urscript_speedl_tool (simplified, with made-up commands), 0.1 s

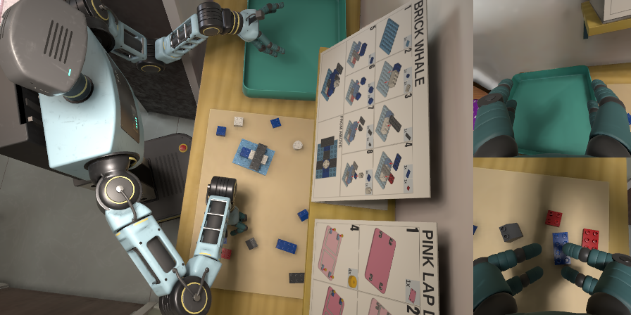R -41 1093 6, 1 86 -52, -100 0 -2, 24, tips 19 -20 109, 19 20 110, -19 20 109, -19 -20 109. L 114 870 595, 87 47 17, 4 28 -96, 112, tips 19 66 131, 19 -66 131, -19 -66 131, -19 66 131. Base. Camera 1147, -1 97 23, 100 1 0

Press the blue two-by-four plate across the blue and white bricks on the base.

right: speedl(in_tool([0.030, 0.032, 0.080, 0.04, 0.02, -0.10]), a=5)
right: rq_move(199)
right: set_thumb([0.000, 0.000, 0.000])
right: set_index([0.000, 0.000, 0.000])
right: set_middle([0.000, 0.000, 0.000])
right: set_ring([0.000, 0.000, 0.000])
left: speedl(in_tool([0.000, 0.000, 0.000, 0.00, 0.00, 0.00]), a=5)
left: rq_move(0)
left: set_thumb([0.000, 0.000, 0.000])
left: set_index([0.000, 0.000, 0.000])
left: set_middle([0.000, 0.000, 0.000])
left: set_ring([0.000, 0.000, 0.000])
set_base([0.000, 0.000, 0.00])
